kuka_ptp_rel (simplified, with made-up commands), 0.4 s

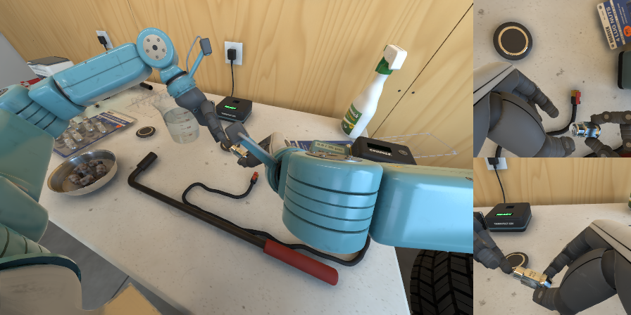R joints 117 7 -86 123 41 -83 141, 494 145 114, 9 70 -71, 99 -13 0, 6, tips 15 32 124, 16 61 125, 7 44 63. L joints 108 70 -68 109 120 -83 91, 506 212 125, -40 -83 -39, -52 -14 84, 17, tips 15 -24 124, 15 -69 125, 6 -44 75. Torso joints 54. Base. Head 30 45. Camera 268 41 361, 61 35 -71, 50 -87 0

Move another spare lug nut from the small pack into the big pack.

R: PTP_REL {A1 -0.16, A2 -0.05, A3 -0.15, A4 0.06, A5 -0.24, A6 -0.03, A7 0.11}
R: GRIP(0.0)
R: SET_middle({middle_x 0.1, middle_y 1.0, middle_z -0.6})
L: PTP_REL {A1 0.31, A2 -0.50, A3 -0.07, A4 0.09, A5 -0.39, A6 -0.41, A7 0.50}
